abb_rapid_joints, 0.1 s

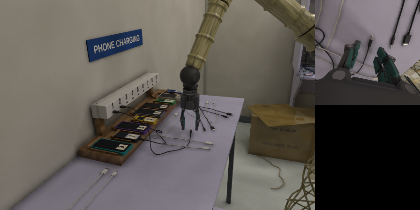R joints 136 15 12 112 -38 -31 138, 691 -220 850, 0 1 -100, -96 27 0, 48. Torso joints 595. Base. Camera 901 799 1356, -6 -93 -36, -100 8 -5
MoveAbsJ [135.6,14.9,11.7,111.6,-38.3,-30.8,137.7], vmax, fine, tool0;
g_MoveTo 48.0;
Set_torso [594.7];
Set_base [0.0,0.0,0.0];

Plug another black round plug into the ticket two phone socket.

MoveAbsJ [134.3,14.3,11.3,111.5,-38.3,-29.3,137.8], vmax, fine, tool0;
g_MoveTo 17.0;
Set_base [0.1,0.0,0.0];
